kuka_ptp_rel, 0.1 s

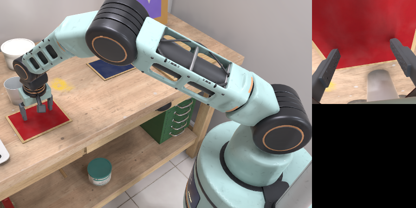R joints 3 63 -22 74 22 37 17, 709 -209 32, 15 -15 -98, 71 70 0, 80. Torso joints 245. Camera 337 471 755, -4 -74 -67, -99 -6 12

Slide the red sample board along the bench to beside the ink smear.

PTP_REL {A1 0.04, A2 0.36, A3 0.08, A4 -0.19, A5 0.05, A6 -0.18, A7 0.03}
